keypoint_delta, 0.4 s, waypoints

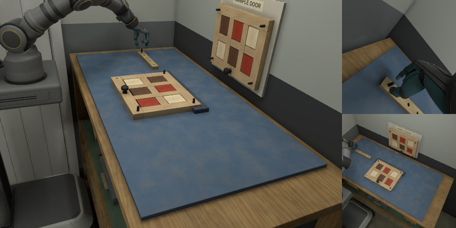R -119 423 1403, 0 100 -1, 92 0 39, 13, tips 13 21 104, 12 58 106, 6 37 62. Base. Camera 482, 3 49 87, 100 -6 0

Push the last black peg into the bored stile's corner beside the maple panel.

R500507500505500503496500499t500505500i501494500m500500500 B500500500
